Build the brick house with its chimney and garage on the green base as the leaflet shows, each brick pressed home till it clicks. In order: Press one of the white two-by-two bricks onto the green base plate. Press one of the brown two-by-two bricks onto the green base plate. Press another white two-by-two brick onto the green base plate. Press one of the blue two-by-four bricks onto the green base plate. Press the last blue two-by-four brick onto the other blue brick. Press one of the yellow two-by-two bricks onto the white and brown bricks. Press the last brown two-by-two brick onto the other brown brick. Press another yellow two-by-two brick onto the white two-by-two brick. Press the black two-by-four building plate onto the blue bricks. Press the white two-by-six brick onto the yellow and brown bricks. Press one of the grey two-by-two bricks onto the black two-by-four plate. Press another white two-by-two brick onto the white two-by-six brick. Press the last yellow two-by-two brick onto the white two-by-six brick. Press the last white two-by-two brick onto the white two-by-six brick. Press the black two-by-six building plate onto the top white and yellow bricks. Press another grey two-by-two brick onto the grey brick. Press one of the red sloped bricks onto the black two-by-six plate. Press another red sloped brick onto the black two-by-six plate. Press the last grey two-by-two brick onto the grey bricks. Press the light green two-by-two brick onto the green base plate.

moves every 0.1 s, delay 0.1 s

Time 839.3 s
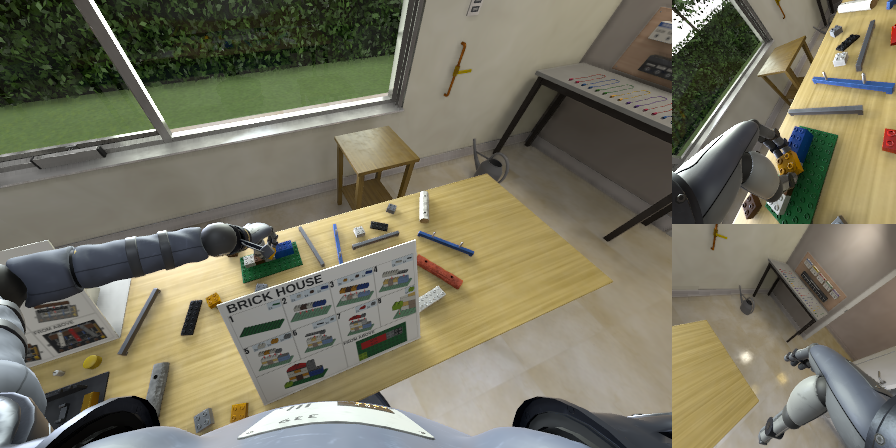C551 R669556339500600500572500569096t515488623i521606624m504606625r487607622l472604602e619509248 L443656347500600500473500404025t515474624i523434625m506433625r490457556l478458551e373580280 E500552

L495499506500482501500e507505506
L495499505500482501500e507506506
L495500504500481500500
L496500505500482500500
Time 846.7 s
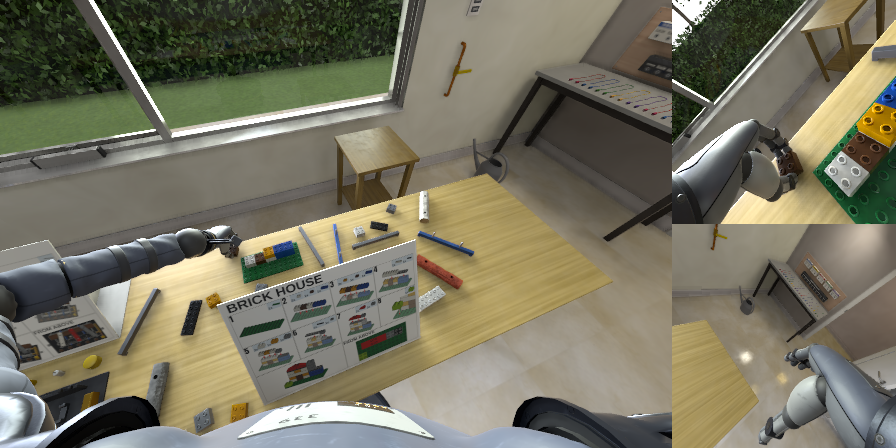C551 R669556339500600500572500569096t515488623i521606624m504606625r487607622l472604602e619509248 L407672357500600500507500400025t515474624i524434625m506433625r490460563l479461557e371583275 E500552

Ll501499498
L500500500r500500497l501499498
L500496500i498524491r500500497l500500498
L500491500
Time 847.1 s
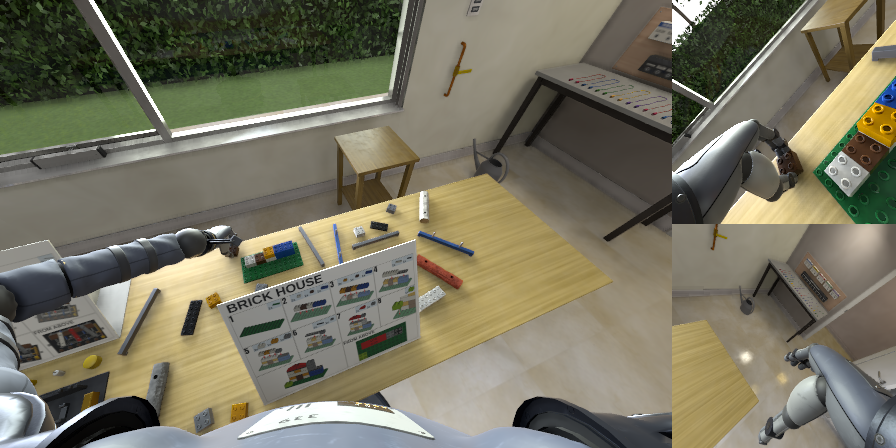C551 R669556339500600500572500569096t515488623i521606624m504606625r487607622l472604602e619509248 L407672357500600500507500400025t515474624i522434625m509434625r490460560l479460555e371582275 E500552

L500482500t505459481i498522492m496521491r500499497l500500498
L502476499500499500500t505461482i496521493l500499498
L512473496500496499500t505462483i496520493m497520491
L523475493500492499500t505464484i497520493m499519492r499499499e500494503
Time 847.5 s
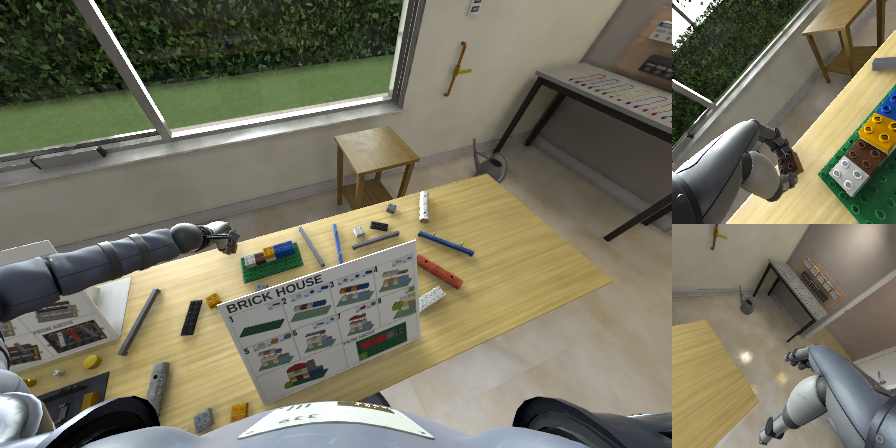C551 R669556339500600500572500569096t515488623i521606624m504606625r487607622l472604602e619509248 L407665357500600500507500400025t515474624i524434625m506434625r491459557l479460552e369579274 E500552

L533483489500489500500t504465485i498520493m499518492l500499499e506502509
L538490488500488500500i498519493r499498499e511509513
L536495489499488500500t504466486
L529497491500490500500m500517493
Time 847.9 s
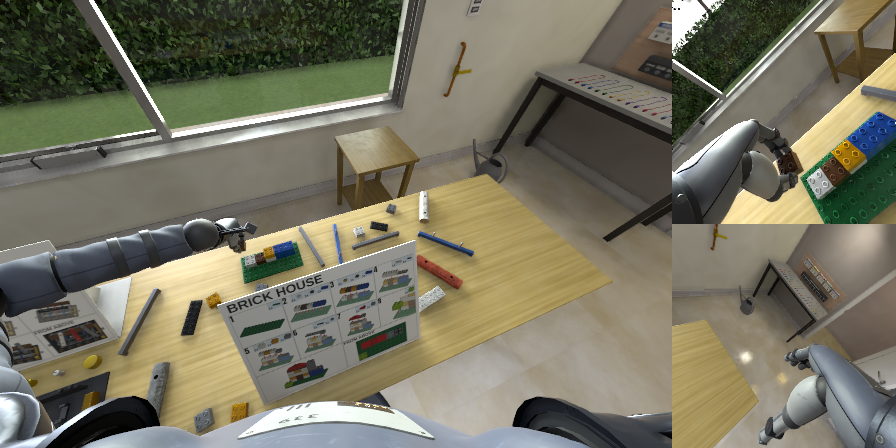C551 R669556339500600500572500569096t515488623i521606624m504606625r487607622l472604602e619509248 L420658353501600500522500403025t516474624i523434626m505434625r490458556l478458551e370580276 E500552

L521501492500493500500t504464485
L515503495500495500500
L507504498t504463484i498520493m499518492
L502505499
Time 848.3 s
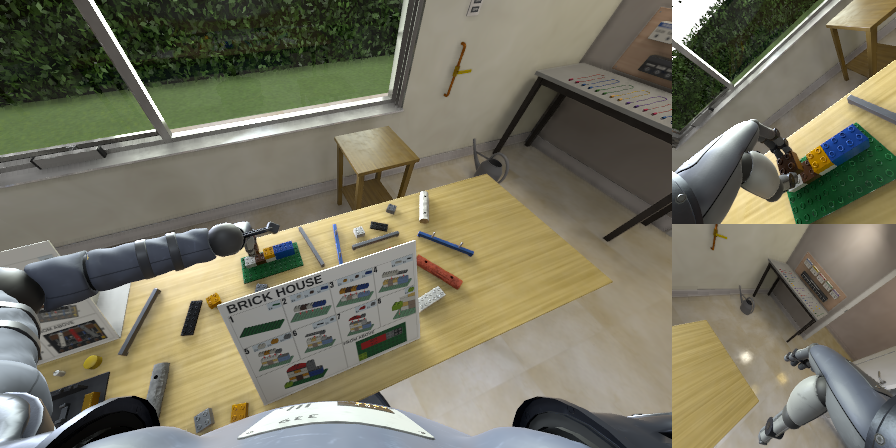C551 R669556339500600500572500569096t515488623i521606624m504606625r487607622l472604602e619509248 L431658350501600501534500406025t516474624i524434625m506434625r490457556l478458551e375585281 E500552

L500504500
L500502500t503464485i497519493
L500501500
hold
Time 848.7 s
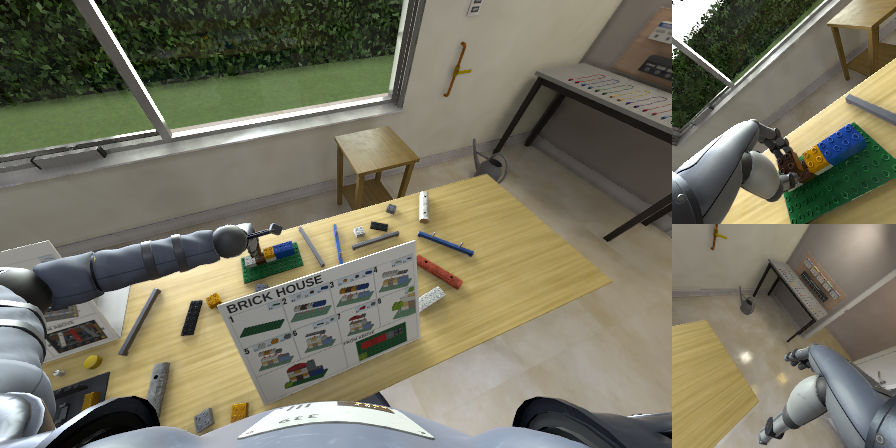C551 R669556339500600500572500569096t515488623i521606624m504606625r487607622l472604602e619509248 L431659350501600500534500406025t516474624i525434625m506434625r490457556l478458551e376586281 E500552

hold
L501502500498500501500
L502504500496501501500
L501507502495501500500
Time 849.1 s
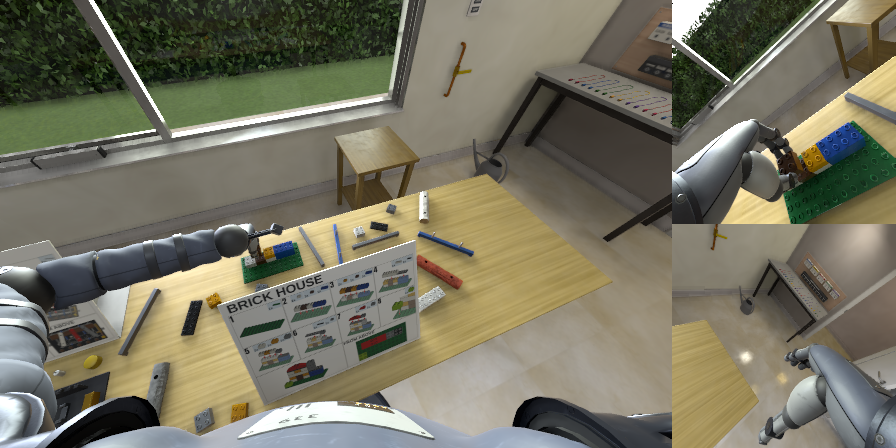C551 R669556339500600500572500569096t515488623i521606624m504606625r487607622l472604602e619509248 L432660350500600498534498406025t515474624i525434625m506434625r490457556l478458551e377586282 E500552

L499510503493500498500
L499510503492500497500
L500509503493500497500
L501506502496500498500
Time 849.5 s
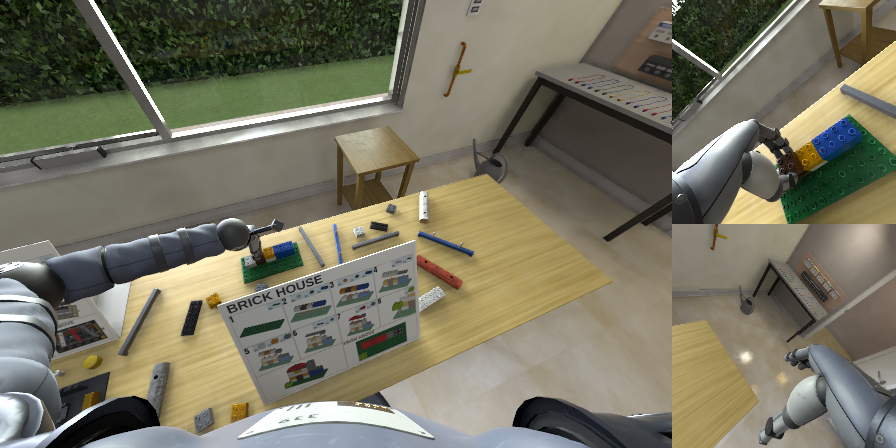C551 R669556339500600500572500569096t515488623i521606624m504606625r487607622l472604602e619509248 L432665350503599487533486407025t515474624i525434625m506434625r490457556l478458551e379587284 E500552

hold
L502501499
L503501497501500501500
L503502495507500503500e499502498
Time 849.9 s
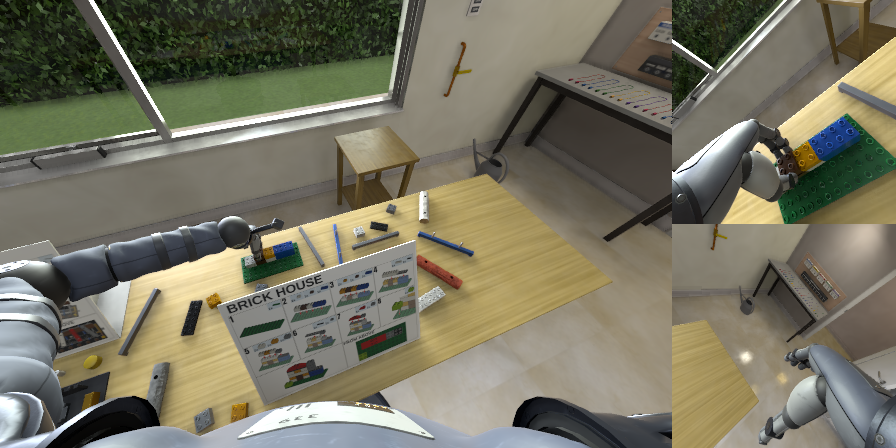C551 R669556339500600500572500569096t515488623i521606624m504606625r487607622l472604602e619509248 L432665350504599486533485407025t515474624i525434625m506434625r490457556l478458551e379587285 E500552

L502503494513500505500
L501505496510500503500
L500508498
L499511499
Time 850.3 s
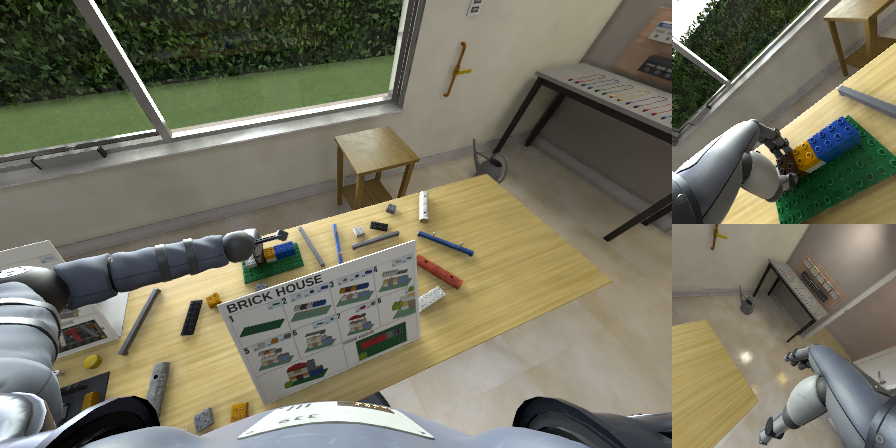C551 R669556339500600500572500569096t515488623i521606624m504606625r487607622l472604602e619509248 L433666350499600499534500406025t515474624i524434625m505434625r490457556l478458551e379589283 E500552

L499513499
L499511499t505462484i497519493
hold
Lt505460483i497520493m500519492
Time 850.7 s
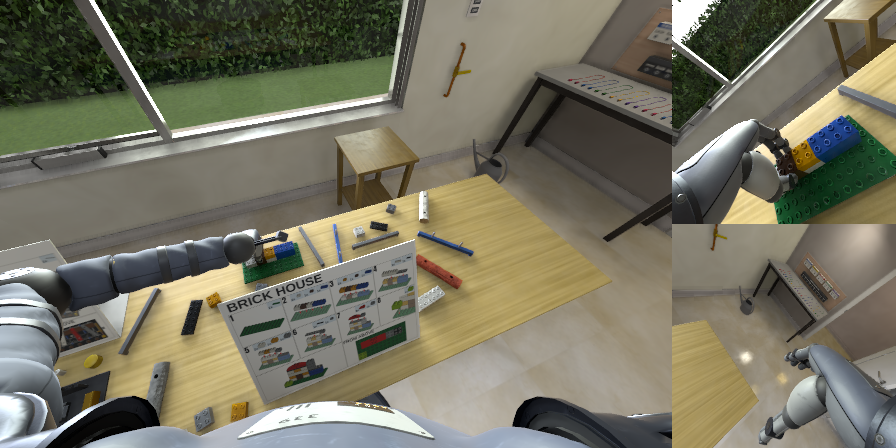C551 R669556339500600500572500569096t515488623i521606624m504606625r487607622l472604602e619509249 L433667350499600500534500406025t515475624i524435625m505435624r490457556l478458551e379590284 E500552

Lt505460482
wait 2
L500505499t502478494i498510497m499510497
L500500499t500500501i499500500m500501500
L500499499t500502500i500499500m500499500
L500498499t500502500i501497500m500498500
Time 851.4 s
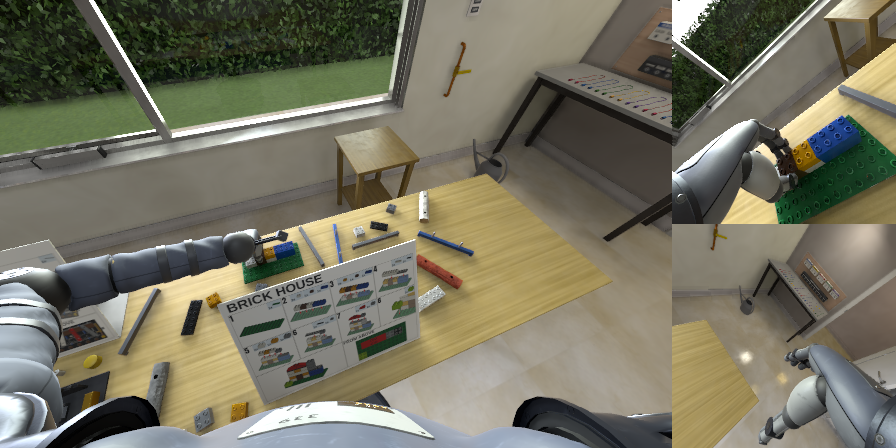C551 R669556339500600500572500569096t515488623i521606624m504606625r487607622l472604602e619509248 L433666350499600499534499406027t515476624i524434625m506434625r490457556l478458551e379589283 E500552

L500496499t500502499i501496500m500496500
L499492499501500500500t500507500i500492500m500492500r500501502l500501501
L495487495501498500500t500511500i499487500m500486500r501503503l501503503
L489485489500497500500t500509500m500489500r500502506l500501504
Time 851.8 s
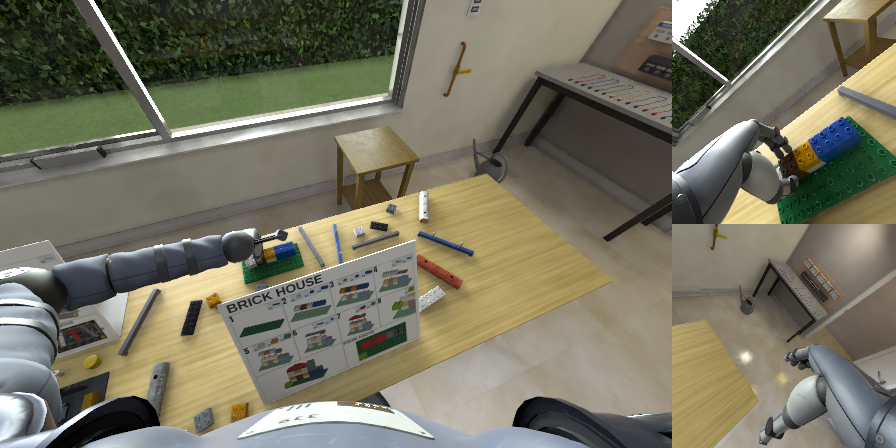C551 R669556339500600500572500569096t515488623i521606624m504606625r487607622l472604602e619509248 L432664349499600499534500406039t515482624i525427625m506427625r490458557l478459551e377588282 E500552

L481491478500495500500t500504500m500494500r500501504l500501503
L474498469500493500500l500501506e480488477
L470503463500492500500r500500502e479487473
L468505461500491499500r500500502l501500504
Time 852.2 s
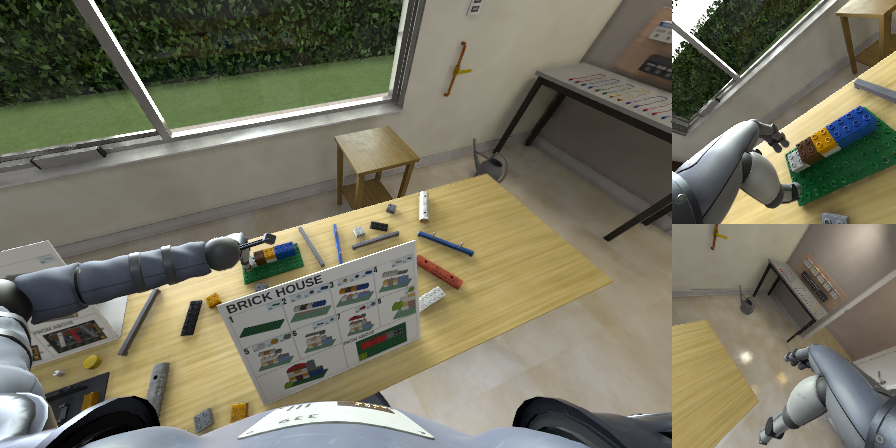C551 R669556339500600500572500569096t515488623i521606624m504606625r487607622l472604602e619509248 L425661340499600499541500409054t515488624i524419625m506419625r490460561l478461556e372585275 E500552

L469507461500491499500r500500502
L471507465500491500500r500500502
L475506470500493500500r500500502
L479506475499494500500r500500502
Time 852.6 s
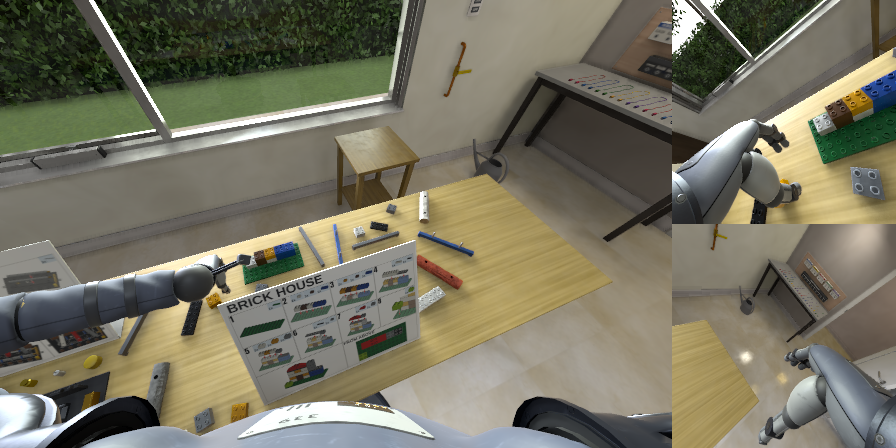C551 R669556339500600500572500569096t515488623i521606624m504606625r487607622l472604602e619509248 L410663322500600500554500416054t515488624i524419625m506419625r490460564l479461560e363578260 E500552

L485507482499496500500
L490507488500497500500
L495506494
L498505499
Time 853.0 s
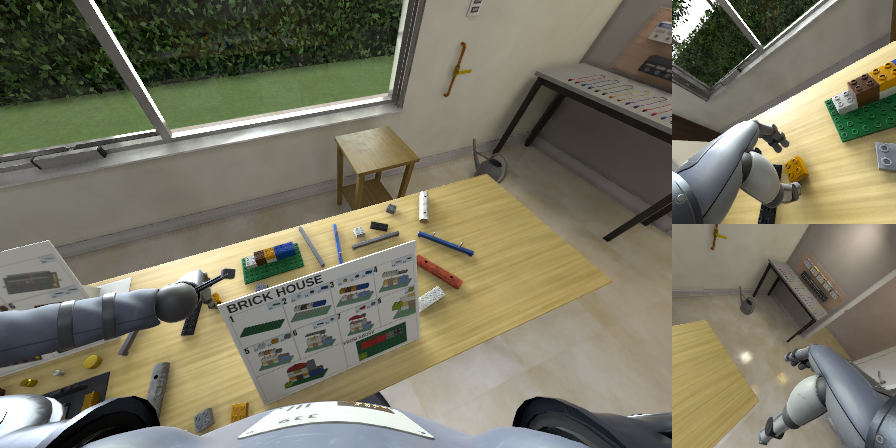C551 R669556339500600500572500569096t515488623i521606624m504606625r487607622l472604602e619509248 L405666315500600500558499419054t515488624i524419625m506419625r490460566l479461560e361577256 E500552

L500504500
hold
L500501500
hold
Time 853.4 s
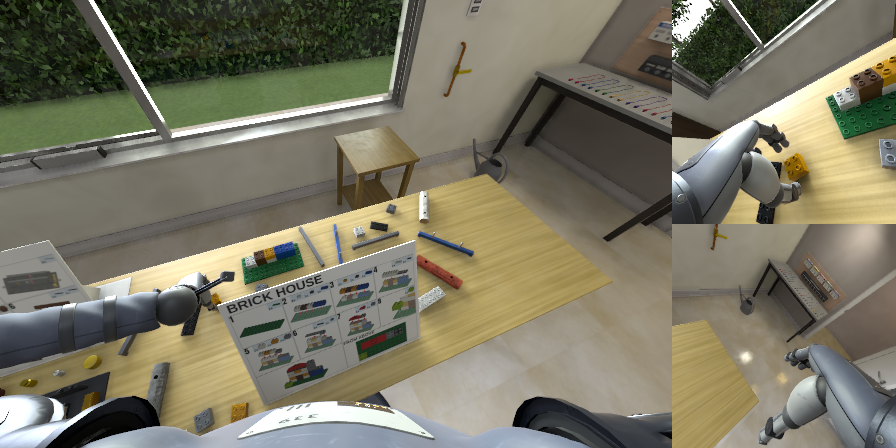C551 R669556339500600500572500569096t515488623i521606624m504606625r487607622l472604602e619509248 L404667315500600500559500419054t515488624i524419625m506419625r490460566l479461560e361577256 E500552

hold
hold
L500506500t500491500i500508500m500508500
L500512500500500501500t500488500i500512500m500512500
L500512501t500488500i500512500m500512500
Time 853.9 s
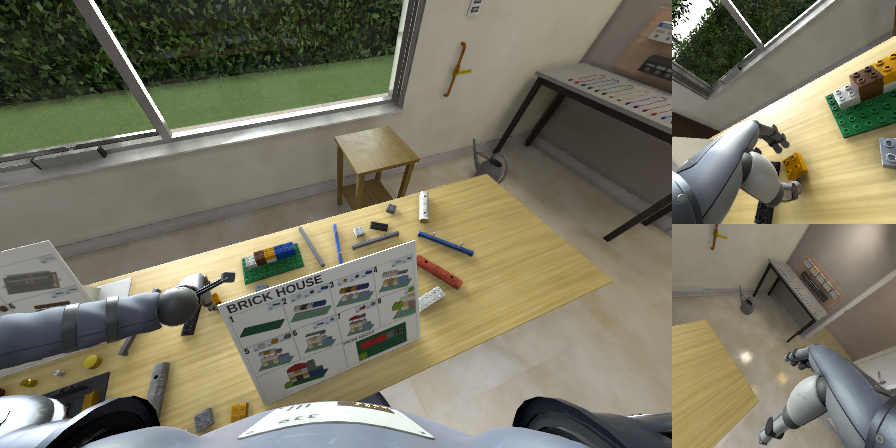C551 R669556339500600500572500569096t515488623i521606624m504606625r487607622l472604602e619509248 L404669315500600500559500419046t515484624i524423625m506423625r490460566l479461560e361578256 E500552

L499510501t500489500i500512500m500512500
L500506500t500491500i500505500m500505500
Lt500500499i499500500m500501500
Lt502483495i499507498m499508497r500500499l500500499
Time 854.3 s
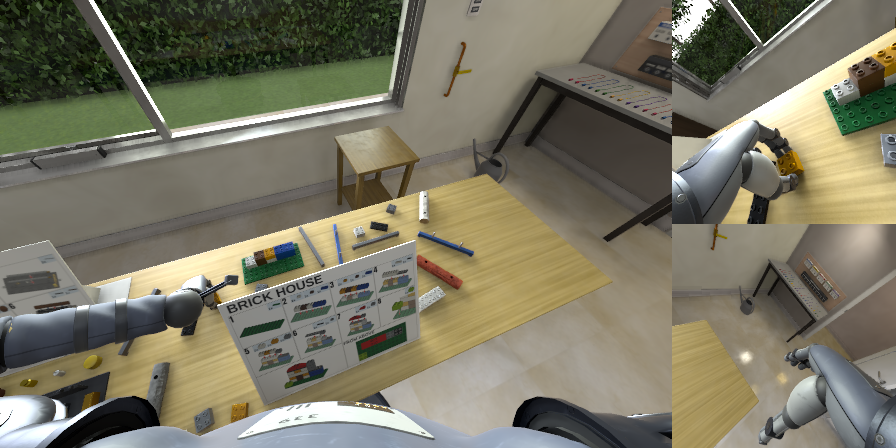C551 R669556339500600500572500569096t515488623i521606624m504606625r487607622l472604602e619509248 L404673315499600500559500419028t514476625i524432626m507432626r490460566l479461560e362580257 E500552

Lt504467486i498517494m499516492r500500497l500500497
Lt506456479i497523491m499522489l501500497
Lr500500497
Lt505457479i497524492m499523490r500500497l501499498
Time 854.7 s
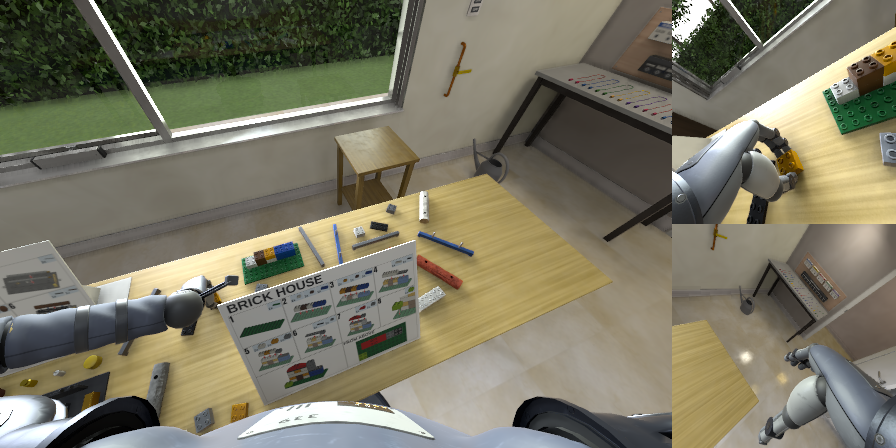C551 R669556339500600500572500569096t515488623i521606624m504606625r487607622l472604602e619509248 L404673315500600500559500419025t515473624i523433625m507433625r490460563l479461557e363580257 E500552

Ll500500498
Li497524491r500500497l500500498
L500496500t506458479i496522491l500500498
L500490500t506460481i497520492m495521490r500499497l500499498
